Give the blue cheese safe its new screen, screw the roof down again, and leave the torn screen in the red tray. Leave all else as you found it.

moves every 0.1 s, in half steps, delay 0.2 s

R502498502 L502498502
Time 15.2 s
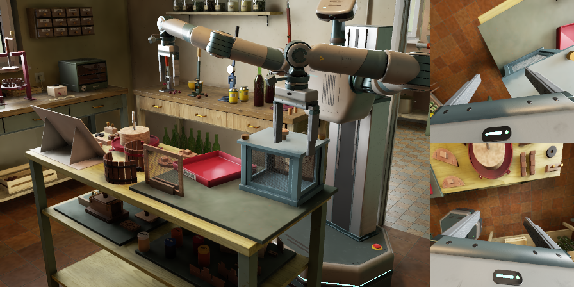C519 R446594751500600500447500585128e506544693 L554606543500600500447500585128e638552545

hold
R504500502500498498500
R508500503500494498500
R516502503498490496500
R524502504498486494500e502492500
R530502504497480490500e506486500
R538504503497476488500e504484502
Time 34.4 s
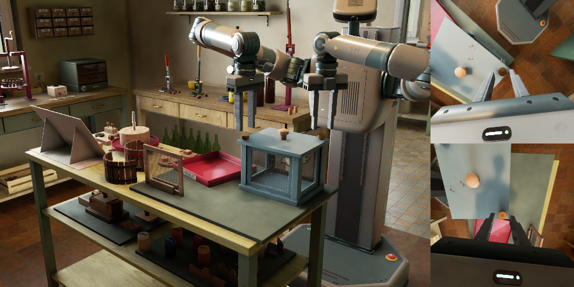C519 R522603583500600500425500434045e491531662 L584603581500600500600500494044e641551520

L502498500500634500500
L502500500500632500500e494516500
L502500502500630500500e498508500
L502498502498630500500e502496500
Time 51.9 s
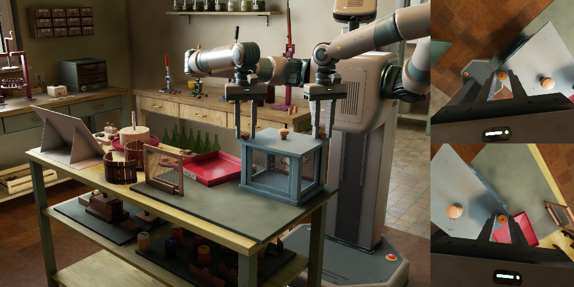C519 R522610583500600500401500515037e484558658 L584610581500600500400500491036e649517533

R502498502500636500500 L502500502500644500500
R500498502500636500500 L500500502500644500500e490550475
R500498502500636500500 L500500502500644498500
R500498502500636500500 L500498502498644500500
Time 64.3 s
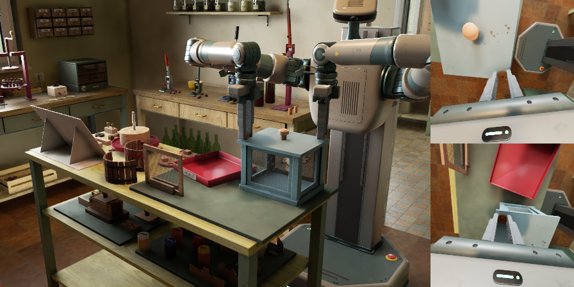C519 R522610583500600500551500586025e485550659 L584610581500600500524500597026e646534524

R502498502500358500500 L500498502500358500500
R502498502500358500500 L502498502500358500500
R502496502500358500500 L502496502500358500500
R502496500500358500500e500520494 L502496502500358502500e508452525
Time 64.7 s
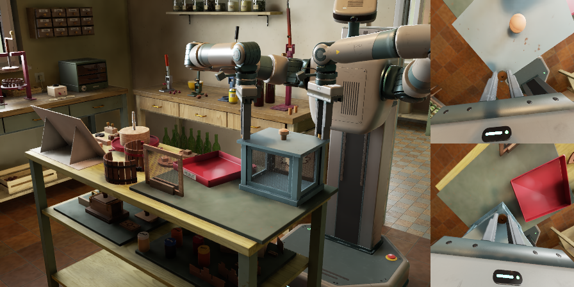C519 R522610583500600500472500596025e484554658 L584610581500600500447500585026e648526528

R502496500500358500500 L500496502500358502500
R502496502500358500500 L500494502500358502500
R502496502500358500500 L500494504500358500500e505448532
R502496500500384500500 L500496502500386500500
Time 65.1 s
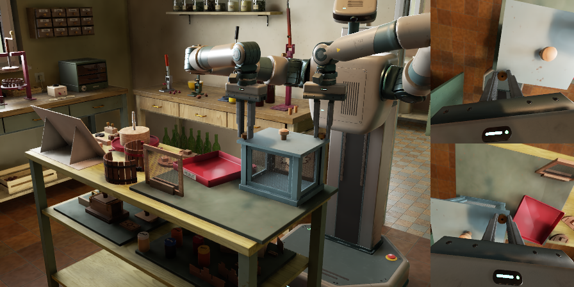C519 R522610583500600500411500546025e484557658 L584610581500600499402500519026e649518532

R502496500500428500500 L500496502500428500500
hold
hold
hold
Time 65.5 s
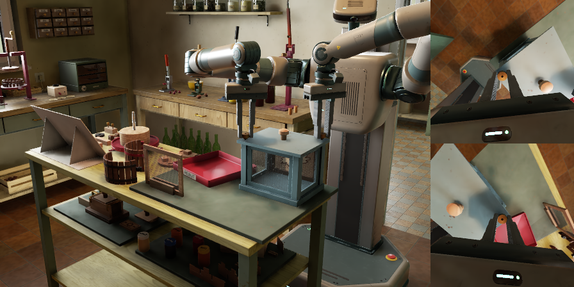C519 R522610583500600500401500488025e484559657 L584610581501600499408501461026e649512536

hold
R502486502 L500484504500502502500
R500472500 L498472500
R490460495498504500500 L489460491
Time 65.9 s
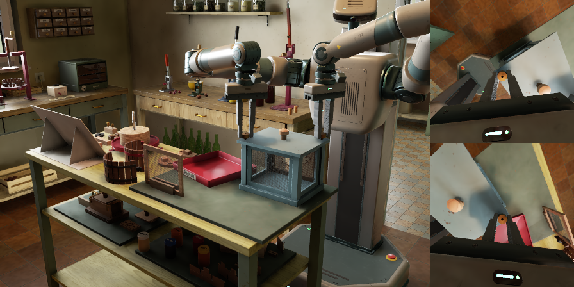C519 R522610583500600500401500486025e484559657 L584610581501600500409500458026e649512536

R473458488498508500500 L476456474
R440472473500516500500e504484498 L452466446
R415496463500524500500 L432482421
R408536459500532500500 L416492406
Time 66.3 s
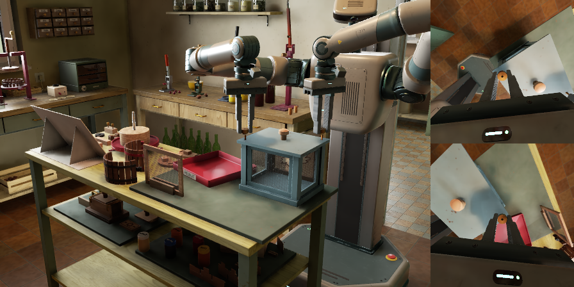C519 R520604582500600500401500488025e485556657 L582604578500600500409500459026e651511536

R419574464500536500500 L412498399e457536487
R438604475498536502500 L410498397e451536492
R457618483498534502500 L412502397e445538494
R471626488498532502500 L412512399e439546493
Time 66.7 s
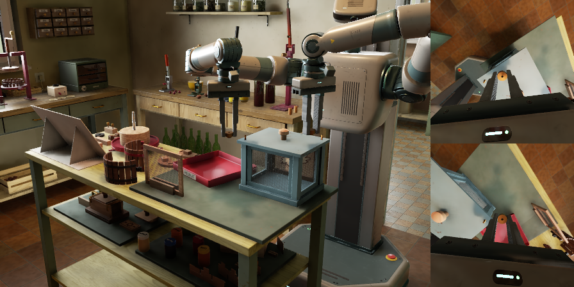C519 R505610575501600501400501506025e484561656 L568603563501600501409501459026e645517534

R477630490500530502500 L414528400e433552493
R479632492500530500500 L420554408e431562491
R481628491500528500500 L429576417e433570491
R486614495498522500500 L440596431e439578489
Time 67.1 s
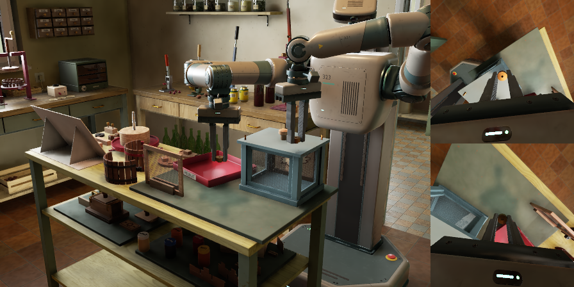C519 R500632573500600500403500524025e483572656 L553605546501600501409501459026e635525533

R492596497498514500500 L449610442e443584488
R498568500 L456618449e445588490
R500544500 L458622453e445590494
R502522500 L460624455e446596496
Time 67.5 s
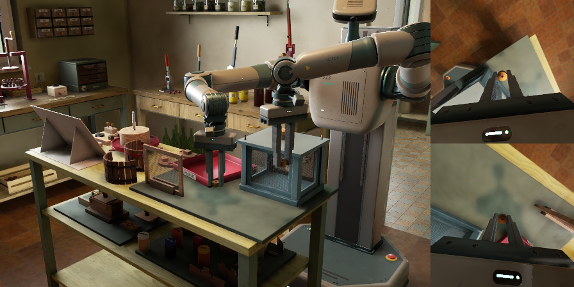C519 R497651572500600500406500535025e483581656 L543621535501600501409501459026e625537531

L462622457e448596500
L471614466e458588501
L480600477e464576503
L489574489e476552504
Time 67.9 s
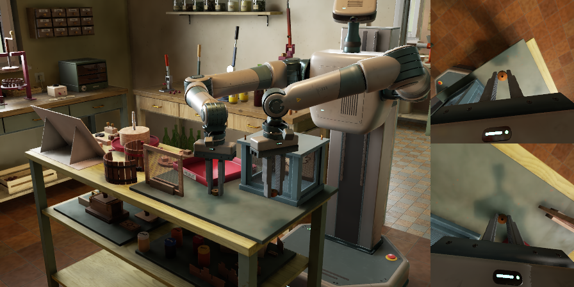C519 R497655572500600500407500536025e483583656 L536642527501600500409501459026e617552531

L496548496
L500524500
hold
hold
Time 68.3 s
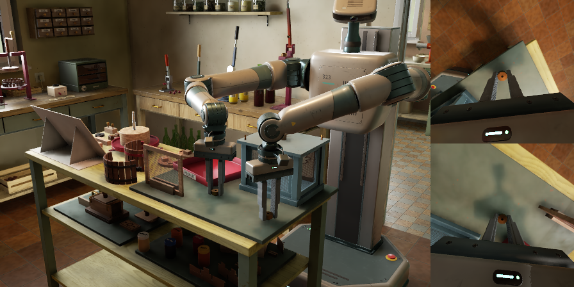C519 R497655572500600500407500536025e483583656 L534654525500600500409500459026e615558531

hold
hold
R502498502
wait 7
R502498500500500500518 L502498500500500500527
hold
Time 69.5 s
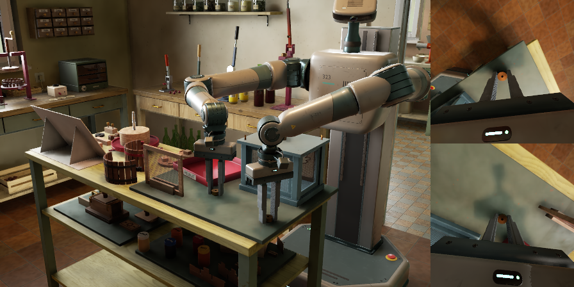C519 R497655572500600500407500536025e483583656 L534655525500600500409500459026e615558531

hold
hold
R502492502 L502494502
R502474502500502500500 L502474502
R502450506500506502500 L502446506
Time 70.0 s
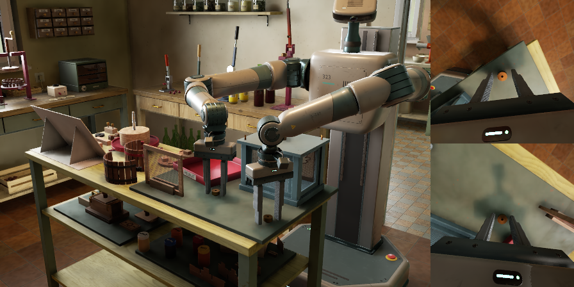C519 R497655572500600500407501536043e483583656 L534655525500600500409500459053e615558531

R507418517500518502500 L507412517
R512394531500530500500 L512388529e517434507
R515380541500540500500 L515374539500502500500e519422511
R518374547500546500500 L515368543e519420515
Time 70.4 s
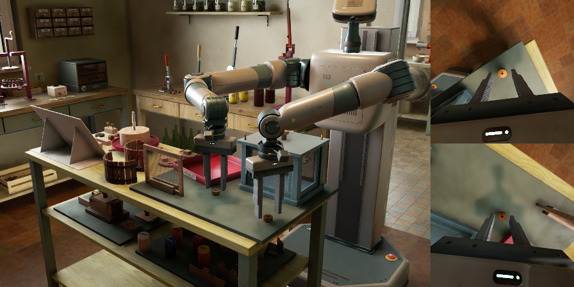C519 R498646573500600500409500541043e482577658 L535646526500600500409500459053e617551531

R516374547500548500500 L516368545500502500500
R518374549502548500500 L518368545500502500500
R518376549502548498500 L518368547
R520380553502548498500 L518370551502502500500e516430525
